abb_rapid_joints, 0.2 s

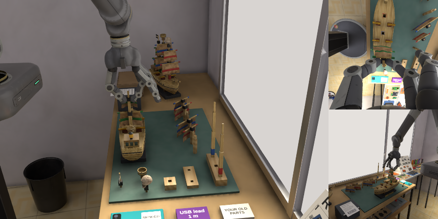R joints -45 18 -27 131 7 36 -12, 438 146 248, 5 3 -100, 99 15 5, 10, tips 0 -18 176, 30 94 176, 0 15 178, -30 95 176. Torso joints 845. Base. Camera 598 -830 668, -4 90 -43, 100 3 -3
MoveAbsJ [-45.3,17.5,-26.7,131.2,7.1,36.0,-11.9], vmax, fine, tool0;
g_MoveTo 10.3;
Set_thumb [0.0,-18.1,175.7];
Set_index [30.3,93.7,176.0];
Set_middle [0.0,15.4,178.1];
Set_ring [-30.3,94.5,176.4];
Set_torso [845.4];
Set_base [0.0,0.0,0.0];

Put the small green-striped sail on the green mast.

MoveAbsJ [-45.2,17.6,-26.6,131.2,7.2,36.0,-12.0], vmax, fine, tool0;
g_MoveTo 15.5;
Set_thumb [0.0,-22.1,175.7];
Set_index [30.3,93.8,175.9];
Set_middle [0.0,18.4,178.0];
Set_ring [-30.3,94.4,176.5];
